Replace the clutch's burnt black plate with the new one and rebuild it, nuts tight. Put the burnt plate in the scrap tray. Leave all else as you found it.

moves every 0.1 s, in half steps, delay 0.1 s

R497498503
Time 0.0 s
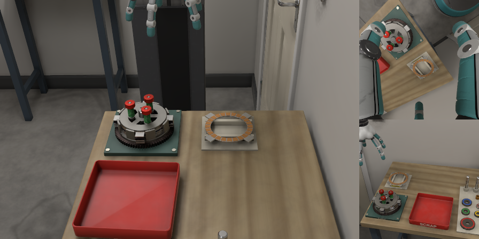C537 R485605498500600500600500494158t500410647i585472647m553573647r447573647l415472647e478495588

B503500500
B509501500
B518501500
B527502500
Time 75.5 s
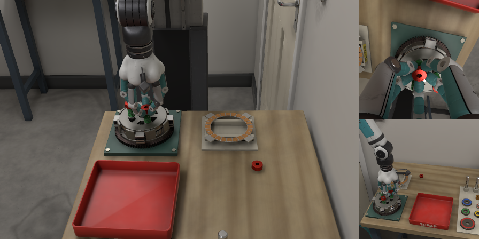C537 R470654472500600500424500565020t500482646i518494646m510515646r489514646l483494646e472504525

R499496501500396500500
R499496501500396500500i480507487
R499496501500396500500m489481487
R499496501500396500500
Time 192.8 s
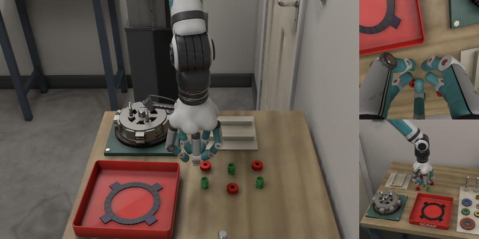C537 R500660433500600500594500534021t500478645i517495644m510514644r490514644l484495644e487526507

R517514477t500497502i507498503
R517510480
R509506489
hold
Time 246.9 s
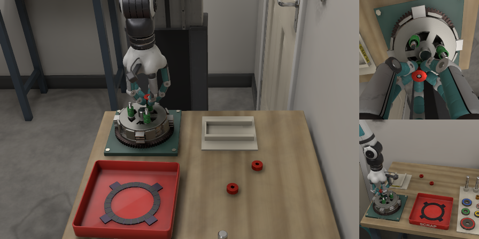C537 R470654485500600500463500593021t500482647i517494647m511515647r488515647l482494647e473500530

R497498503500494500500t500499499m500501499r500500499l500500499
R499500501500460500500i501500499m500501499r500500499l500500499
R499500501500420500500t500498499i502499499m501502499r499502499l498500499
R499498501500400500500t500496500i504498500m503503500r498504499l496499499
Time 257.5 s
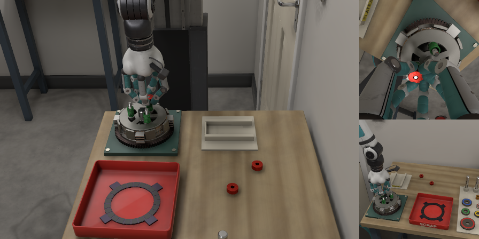C537 R469655484501600499407501536014t500482646i512501643m508508642r499514643l482510644e472501529

R506494510501566501500t500502499i499491501m504493499r502503500l500501500
R508496506500578500500i501488503m506494499r502502500l498502500
R507498502500556500500t500504498i500490502m503496499r502503500l496501501
R506500500501530501500t500503498i498492500m501496497r501502499l496499500
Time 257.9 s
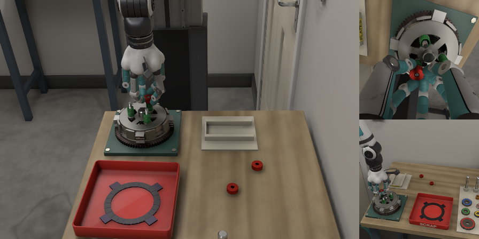C537 R470654485500600499430501571020t500478647i516502644m512510645r499517644l483511643e472500530

R504500502501512501500t500501498i498494499m501496497l497499500
Rt500497499i501495499m504499498r496504500l494497501
Rt500494500i504493500m503505500r489504502l494490502
R501498504i507493501m503508502r487505503l495489503
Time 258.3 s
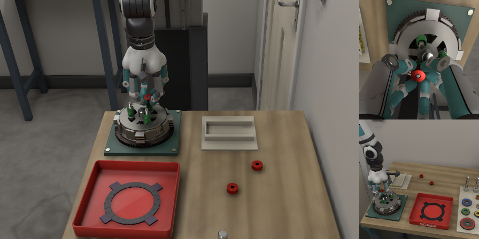C537 R470655484499600500437500578025t500478646i517493644m516509643r499521643l478509644e473500529

Rt500498501i507497502m503510503r488501503l498487502
Ri504502501m499507502r494499501l500491501
R499498501499480499500i502503501m498504501l501494500
R499498501500438500500i501503501m497502501r499498500l500497500
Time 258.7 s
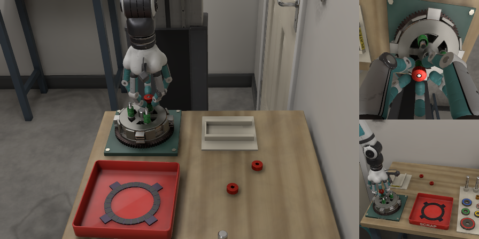C537 R471654485500600500432500573035t500475647i524491646m517520646r486522646l476494646e473500530

R497498503500408500500
R499498501500398500500l500499500
R499498501500396500500
R500498503500396500500
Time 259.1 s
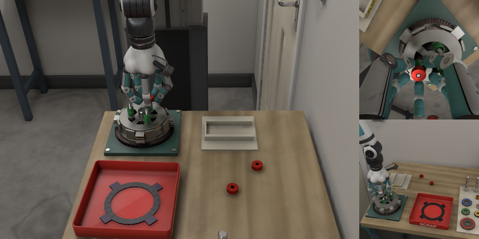C537 R470654485500600500400500508035t500475647i525492647m515520647r485521646l476493646e473500530

R498500504500406500500
R497500503500444500500
hold
R499498501
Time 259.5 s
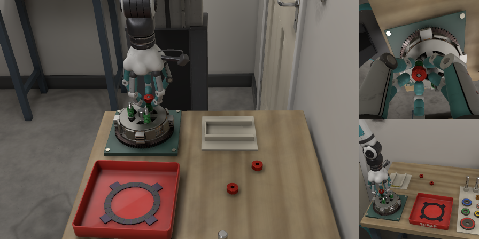C537 R470655485500600500407500464035t500475647i525492647m515520647r485520646l476493646e473500529

hold
R499494501500498500500
R499480501500488500500
R501468499500480500500
R511470488501472499500
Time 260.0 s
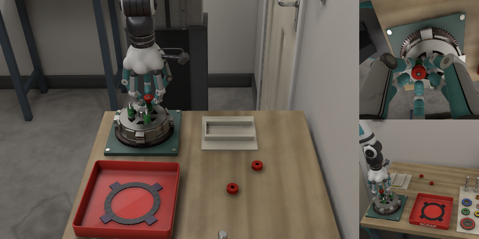C537 R470652484500600500409499459035t500475647i525492647m515520647r485520646l476493646e473498532

R520476477501464499500
R527486468500462500500
R532494461500462500500
R541500447500462500500
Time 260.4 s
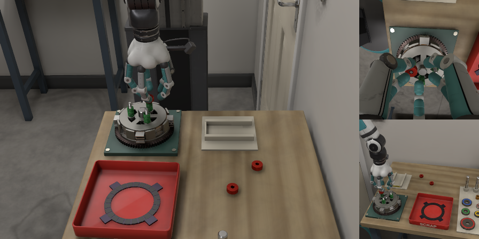C537 R475648478500600500423500436035t500475647i525492647m515520647r485520646l476493646e476499531

R552504435499462499500
R558510430499462499500
R560516426500464500500
R560522426500464500500
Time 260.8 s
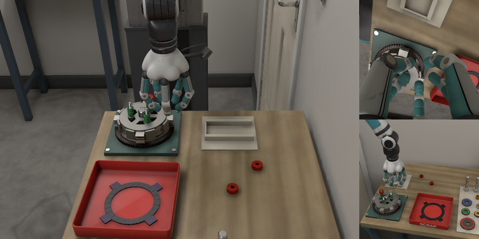C537 R487650463500600500445500416035t500475647i524492647m515520647r485520646l476493646e482506522

R560524426499462499500
R560524426499462499500
R560524426499462499500
R558524427499462499500
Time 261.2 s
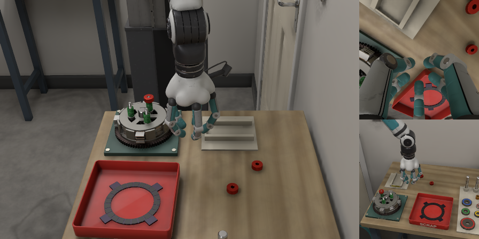C537 R501655446500600501471501404035t500475647i525492647m515520647r485520646l476493646e489519512

R558524427499464499500
R557524428499464499500
R552520435497464500500
R538514453497470500500
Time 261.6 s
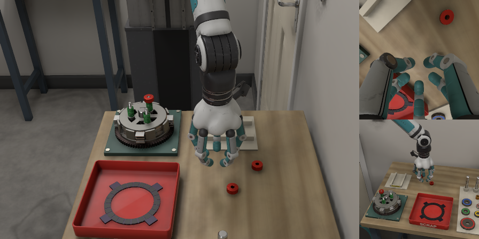C537 R514661429500600501500501400035t500475647i525492647m515520647r485520646l476493646e495534504

R524508470499476499500
R511504488
hold
R499496501
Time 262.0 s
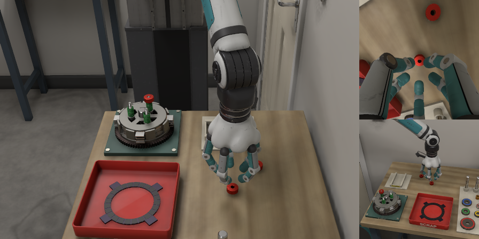C537 R519663423500600501514501401035t500475647i525492647m515520647r485520646l476493646e497540503

hold
R499500501500496500500
R499514501500488500500
R499528501500480500500
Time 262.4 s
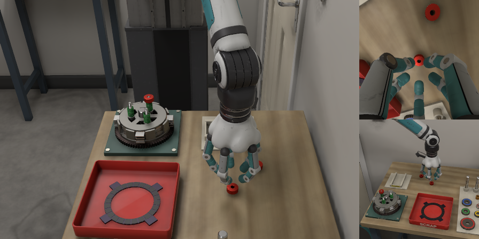C537 R519664423500600500516500401035t500475647i525492647m515520647r485520646l476493646e497541502

R497540503500472500500
R497544503499468499500
R499538501499470499500
R499526501500476500500t500502500i498501500m498498500r501499500l501500500
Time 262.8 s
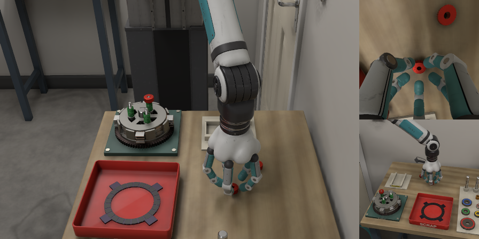C537 R519673423500600500537500407035t500475647i525492647m515520647r485520646l476493646e498547500

R497512503t500505500i495502500m497496500r503497500l504501500
R499500501497496500500t500505500m497496500
Rt500505500i495502500m497496500r503496500l504501500
R497498503500500500500t500505500i494502500m497495500r503496500l504501500
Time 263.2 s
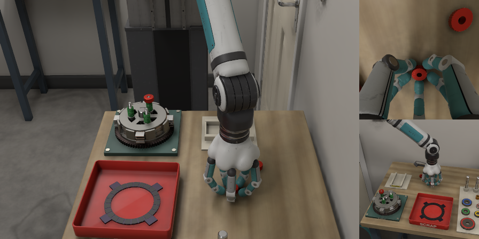C537 R519676423500600500545500411028t500479647i521493647m513518647r487519646l478493646e498548500

R497498503t500506499m496495499r502496500l504501500
Rt500500499i499500499m499499499r500499500l504501500
Rt500503498i496501498m497497498r502497498l502500499
Rt500509495i488504493m492489493r507490493l510503494
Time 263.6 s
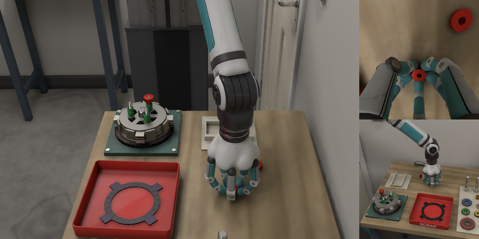C537 R519675423500600500545500411024t500481647i518494647m511516648r488517647l481494647e498548500

R499494501500498500500t500515492i480506488m488483488r512484489l517506489
R499478501500488500500t500518490i477507485m486479485r514481486l521507486
R497462503500478500500t500517491i478507486l520507487
R494454508500470500500m486481486
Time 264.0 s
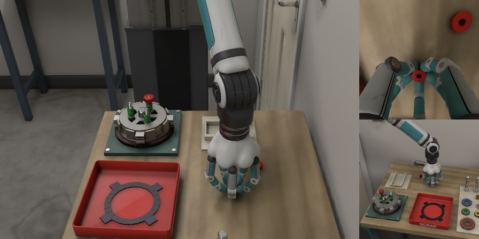C537 R519673423500600500550500414020t500483646i516495646m511514646r489515646l483494645e498547500

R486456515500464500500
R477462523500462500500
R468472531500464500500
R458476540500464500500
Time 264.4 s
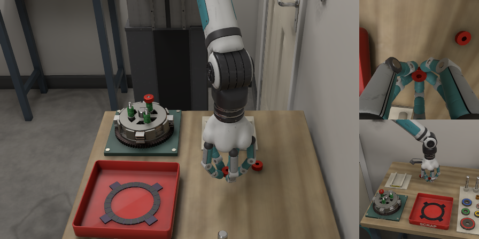C537 R514664428500600500574500433020t500483646i516495646m511515647r489516646l483494645e495535504

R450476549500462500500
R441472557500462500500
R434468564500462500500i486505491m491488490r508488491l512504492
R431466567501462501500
